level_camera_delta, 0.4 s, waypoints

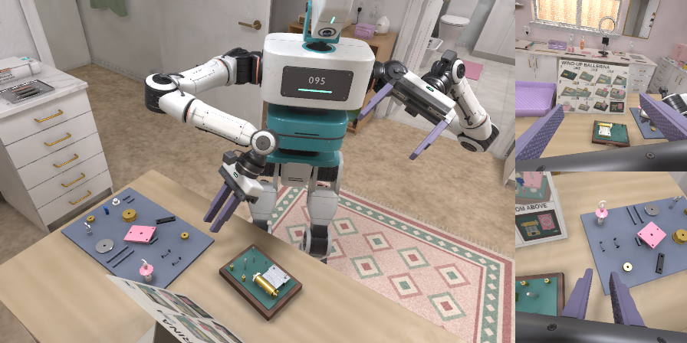R -83 655 596, -49 82 -30, -51 0 86, 29. L 307 370 616, -68 30 -67, -73 -29 61, 128. Base. Camera 1562, 3 62 78, 100 -6 0

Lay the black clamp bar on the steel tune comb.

R360518588500523500500 L500500500500500500500 B500500500
